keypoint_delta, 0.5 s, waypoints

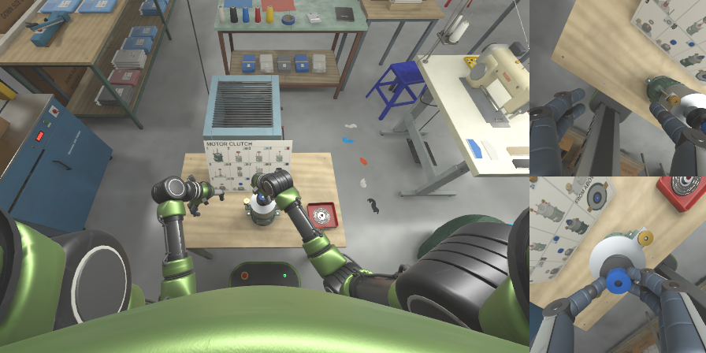R -8 837 334, 0 100 -1, 72 -1 -69, 25, tips 0 -22 144, 12 20 147, -12 19 147. L -218 799 282, 0 100 0, 86 0 51, 89, tips 0 54 145, 12 -53 146, -12 -53 146. Base. Head 0 63. Camera 1824, 0 89 45, 100 0 0

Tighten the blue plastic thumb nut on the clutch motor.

R500498499477500473523500531t500495500i500506500m500506500 L501500500503500502495500498t500500500i500500500m500500500 B500500500
